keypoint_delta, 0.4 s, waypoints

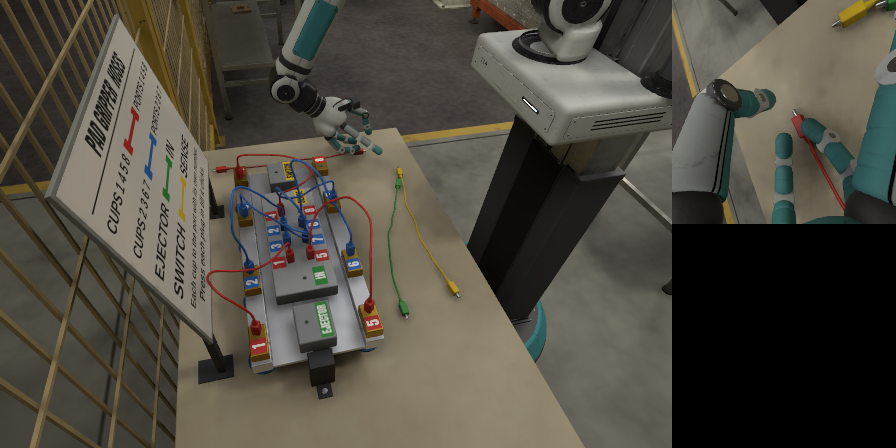R 69 618 897, 71 68 16, -67 73 -15, 36, tips 0 -26 146, 113 -37 129, 15 21 146, -15 21 147, -112 -37 129. Base. Camera 668, 1 73 69, 100 -1 0

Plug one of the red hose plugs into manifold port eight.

R500525499503496501497502500t500500500i500500500m500500500r500500500l499500501 B500500500
